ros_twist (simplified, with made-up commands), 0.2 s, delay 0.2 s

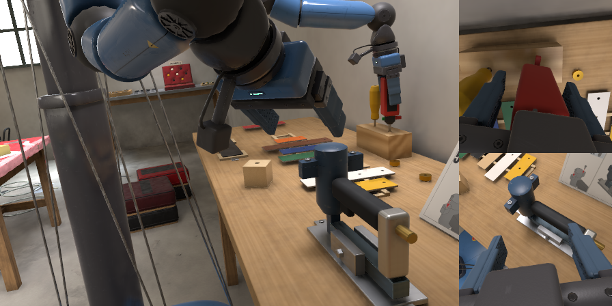R 467 -390 241, 31 71 -64, 92 -40 0, 79. L 693 270 166, 12 2 -99, 10 -99 0, 72. Base. Camera 483 -848 328, -23 94 -25, 97 21 -11

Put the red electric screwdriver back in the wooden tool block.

right_twist: {linear: {x: 0.000, y: 0.000, z: 0.000}, angular: {x: 0.00, y: 0.00, z: 0.00}}
right_gripper: {position: 0.079}
left_twist: {linear: {x: -0.116, y: -0.015, z: 0.118}, angular: {x: 0.00, y: 0.00, z: 0.00}}
left_gripper: {position: 0.072}
cmd_vel: {linear: {x: 0.000, y: 0.000}, angular: {z: 0.00}}
